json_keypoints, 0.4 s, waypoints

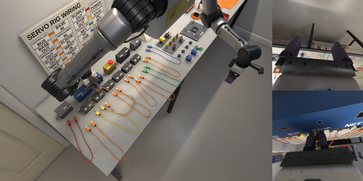R -203 -305 842, 47 0 -88, 0 100 0, 15. L 403 198 944, 0 0 -100, 0 -100 0, 94. Base. Camera 339 -601 1760, -32 40 -86, 79 61 0
{"right": {"points": [-259.3, -305.3, 947.6, -203.0, -322.6, 841.7, -203.0, -287.8, 841.7]}, "left": {"points": [402.6, 198.0, 1064.0, 402.6, 141.1, 944.0, 402.6, 255.1, 944.1]}, "base": [0.0, 0.0, 0.000]}

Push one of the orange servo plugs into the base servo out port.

{"right": {"points": [-258.8, -305.6, 937.5, -202.7, -315.5, 831.5, -202.7, -295.5, 831.5]}, "left": {"points": [402.9, 197.5, 1063.7, 402.8, 140.5, 943.7, 402.9, 254.5, 943.7]}, "base": [0.0, 0.1, 0.000]}
